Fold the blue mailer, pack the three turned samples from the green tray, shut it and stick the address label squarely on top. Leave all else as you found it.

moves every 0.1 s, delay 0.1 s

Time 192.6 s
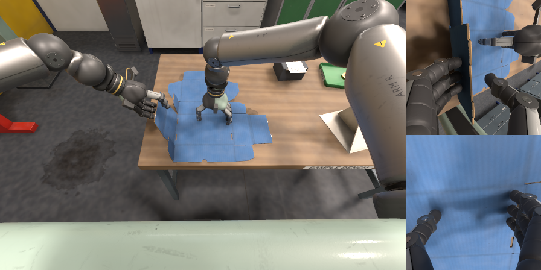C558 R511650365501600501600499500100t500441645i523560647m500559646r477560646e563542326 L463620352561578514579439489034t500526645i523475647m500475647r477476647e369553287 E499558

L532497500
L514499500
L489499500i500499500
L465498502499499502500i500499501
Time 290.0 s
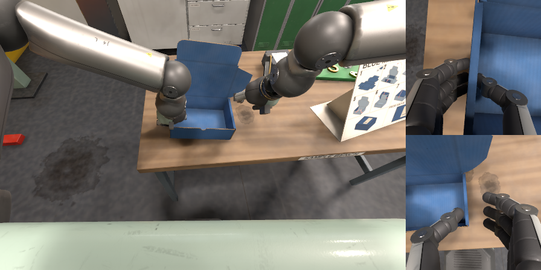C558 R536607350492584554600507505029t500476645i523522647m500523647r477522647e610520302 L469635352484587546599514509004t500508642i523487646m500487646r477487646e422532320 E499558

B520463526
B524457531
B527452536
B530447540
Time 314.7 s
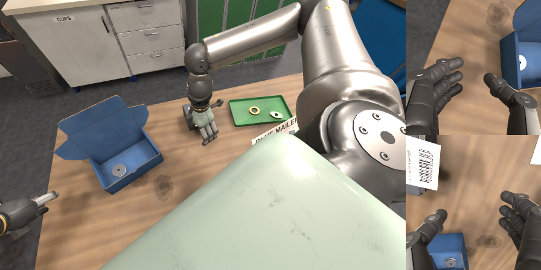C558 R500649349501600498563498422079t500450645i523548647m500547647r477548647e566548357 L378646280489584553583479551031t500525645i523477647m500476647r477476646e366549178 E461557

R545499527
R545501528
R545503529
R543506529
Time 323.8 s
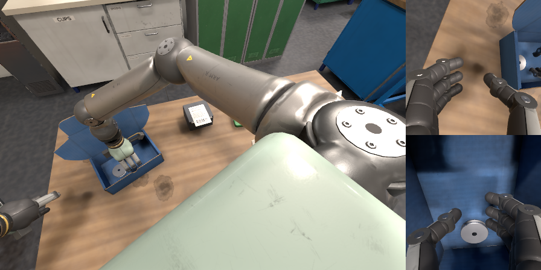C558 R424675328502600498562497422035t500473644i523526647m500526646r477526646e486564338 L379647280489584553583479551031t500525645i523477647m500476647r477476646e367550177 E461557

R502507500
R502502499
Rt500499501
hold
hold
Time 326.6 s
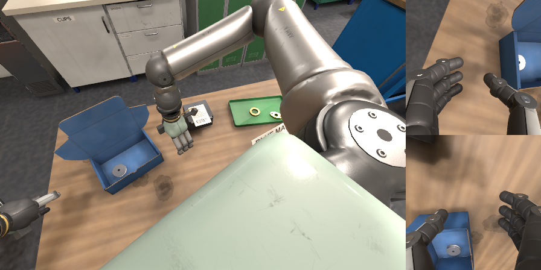C558 R478651340501600498562498422077t500452645i523546647m500547646r477547647e537549360 L379646281489584553583479551031t500525645i523477647m500476647r477476646e367550178 E461557

R550497519
R549498522
R549499525
R548499527
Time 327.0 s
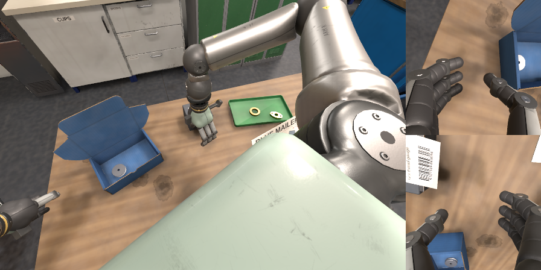C558 R499650349501600498562498422077t500452645i523546647m500547646r477547647e562547358 L378646281489584553583479551031t500525645i523477647m500476647r477476646e367550177 E461557

R547500528e542499484
R546500529e537499483
R545500530e534504482
R545502529
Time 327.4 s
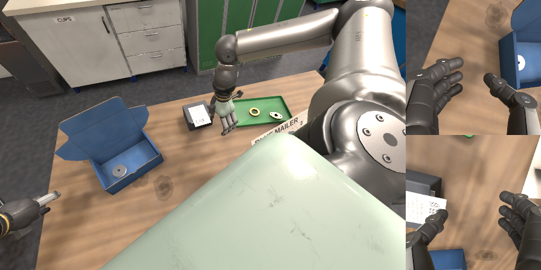C558 R519650362501600497562497422077t500452645i523546647m500547646r477547647e582548351 L378647281489584553583479551031t500525645i523477647m500476647r477476646e366550178 E461557

R544503530
R544503531
R543505532
R542506533
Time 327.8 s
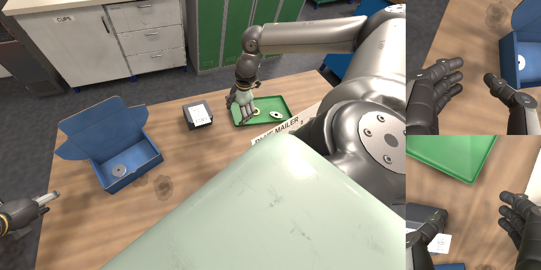C558 R538651375501600497562497422077t500452645i523546647m500547646r477547647e594551343 L378646281489584553583479551031t500525645i523477647m500476647r477476646e366550178 E461557

R542507533
R541508532
R537508530
R532506525
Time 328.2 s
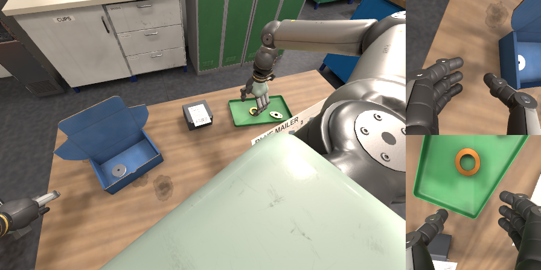C558 R556655390501600497562497422077t500452645i523546647m500547646r477547647e598552340 L378646281489584553583479551031t500525645i523477647m500476647r477476646e366550178 E461557

R521503516
R509501506
hold
hold
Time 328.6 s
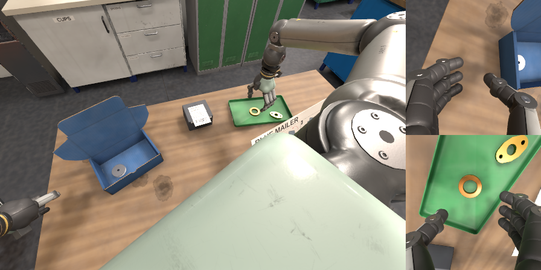C558 R564657396501600497562497422077t500452645i523546647m500547646r477547647e597553341 L378646281489584553583479551031t500525645i523477647m500476647r477476646e366550177 E461557

R499498499501500500500
R501504501
R504515503
R505525505
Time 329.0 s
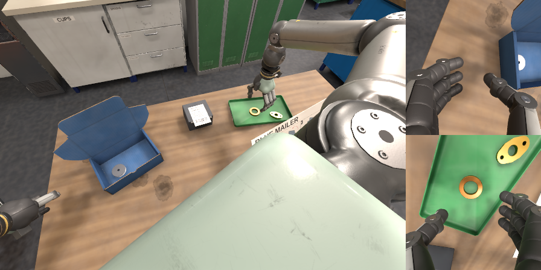C558 R564659397501600498562498422077t500452645i523546647m500547646r477547647e597553341 L378646281489584553583479551031t500525645i523477647m500476647r477476646e366550178 E461557

R505531505
R504531503
R502526500
R501520499
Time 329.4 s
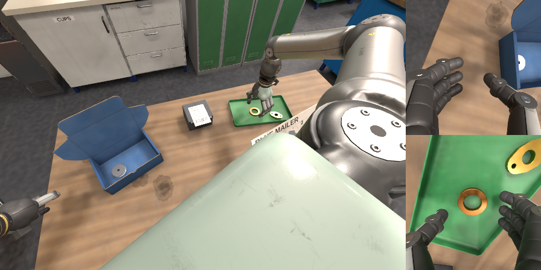C558 R566672399501600498562497422077t500452645i523546647m500547646r477547647e592556345 L378646281489584553583479551031t500525645i523477647m500476647r477476646e366550177 E461557

R500515499
R500509499
hold
R500502498t500504500i500496500m500496500r500496500
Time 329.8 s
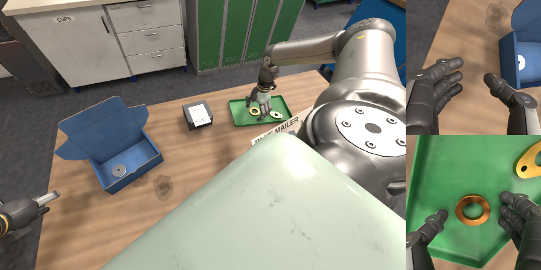C558 R566677399501600499562498422077t500452645i523546646m500547646r477547647e589558347 L378646281489584553583479551031t500525645i523477647m500476647r477476646e366550178 E461557

Rt500508500i500493500m500493500r500493500
Rt500511500i500490500m500490500r500490500
Rt500512500i500488500m500488500r500488500
Rt500512500i500488500m500488500r500488500
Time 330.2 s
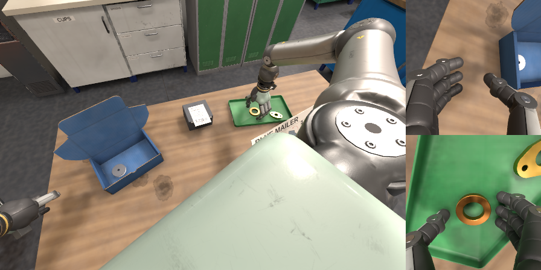C558 R566677400501600499562498422066t500456645i523540646m500540646r477540646e589558347 L378646281489584553583479551031t500525645i523477647m500476647r477476646e366550178 E461557

Rt500512500i500488500m500488500r500488500
Rt500512500i500488500m500493500r500489500
Rt500512500i500495500m500502500r500495500
Rt500499500i500496500m500503500r500496500
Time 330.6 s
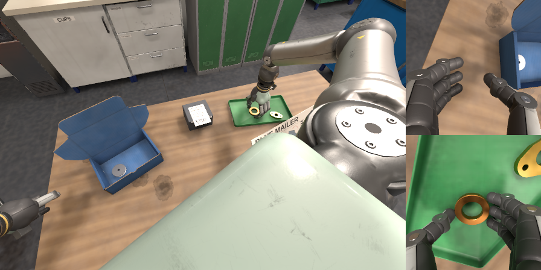C558 R566677400501600499562499422050t500464645i523527646m500532647r477526647e589558347 L378646281489584553583479551031t500525645i523477647m500476647r477476646e366550178 E461557

Rt500506498m500494499r500498499
Rt500513497i500494498m500488498r500495498
Rt500521495i500492498m500486498r500492498
hold
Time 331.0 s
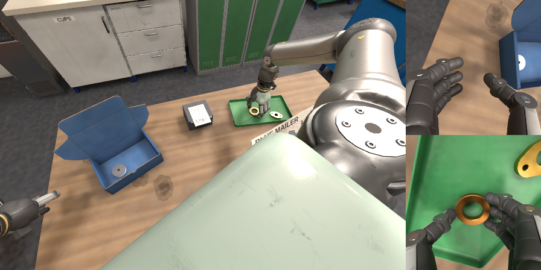C558 R566677400501600499562499422048t500466644i523525646m500532646r477522645e589558347 L378646281489584553583479551031t500525645i523477647m500476647r477476646e366550178 E461557

Ri500491498m500485497r500494499
Rt500519495
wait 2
R502495498
R501486498
R498472498
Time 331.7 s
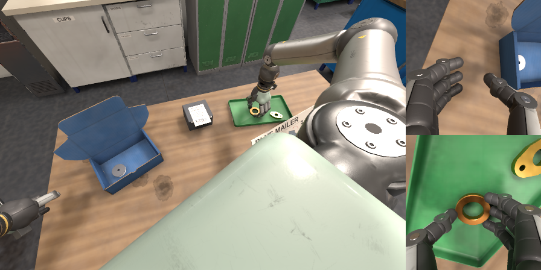C558 R567676399501600498562498422047t500467644i523524646m500532646r477521645e589558346 L378646281489584553583479551031t500525645i523477647m500476647r477476646e366550178 E461557

R496460495
R487456488
R478459481
R468473474
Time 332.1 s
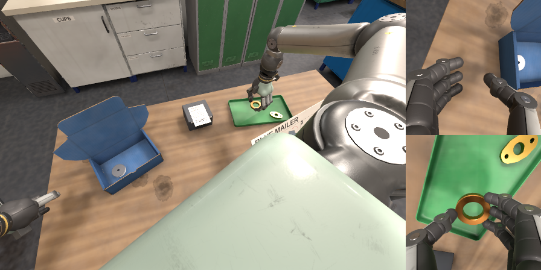C558 R562660396501600498562498422047t500467644i523524646m500531646r477521645e596554342 L378646281489584553583479551031t500525645i523477647m500476647r477476646e366550178 E461557

R461487469
R457495466
R457496465500500500500e489496509 Le500500502
R457496465e487495511
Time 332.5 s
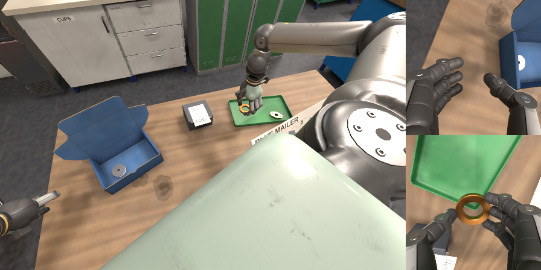C558 R545655382502600498562498422047t500467644i523524646m500531646r477521645e597553341 L378646281489584553583479551031t500525645i523477647m500476647r477476646e366550178 E461557

R457496465e484497513
R458496465e479498515
R457495465e475496517
R456496465e469496519
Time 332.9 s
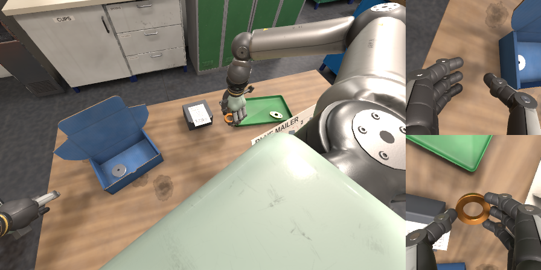C558 R526653368501600499562498422047t500467644i523524646m500531646r477521645e590552346 L378646281489584553583479551031t500525645i523477647m500476647r477476646e366551177 E461557

R458497465e468497519
R458496466500500501500e462498517
R458496466e460497517
R458496465
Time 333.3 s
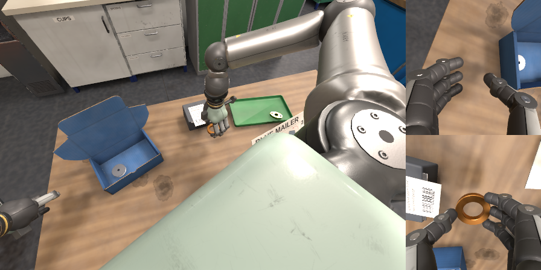C558 R508652353501600500562499422047t500467644i523524646m500531646r477521645e576550354 L378646281489584553583479551031t500525645i523477647m500476647r477476646e367551177 E461557

R457496466
R456497470
R453498474
R450499480e441499503
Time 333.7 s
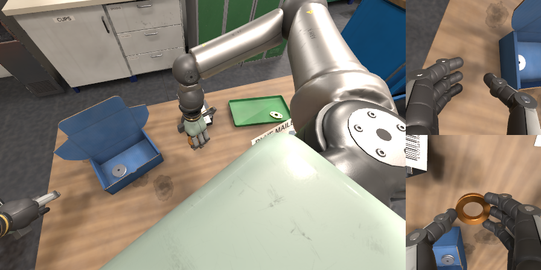C558 R488651339501600500562499422047t500467644i523524646m500531646r477521645e554550360 L378646281489584553583479551031t500525645i523477647m500476647r477476646e367551177 E461557

R448500485
R447501490
R448502492499500500500
R448501492r500494498
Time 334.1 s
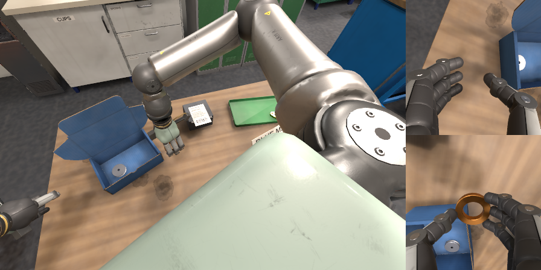C558 R465652334501600499562499422047t500467644i523524646m500531646r477521645e529551360 L379646281489584553583479551031t500525645i523477647m500476647r477476646e367551177 E461557

R447502492e448501485
R447502492e447492480
R447502493500500500500e448495477
R449504493e452504474
